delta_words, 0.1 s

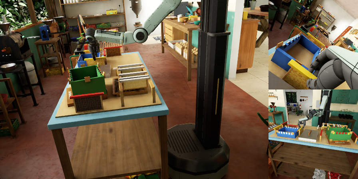R -353 436 1673, -2 98 17, -9 -17 98, 13, tips 20 39 148, 30 72 150, 8 71 150, -14 50 71. Base. Camera 1403, -3 40 91, 100 8 0

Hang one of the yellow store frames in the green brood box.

R up 29 tipaway 0 close 13t501515496i499493498m500493497r500501497 B500500500
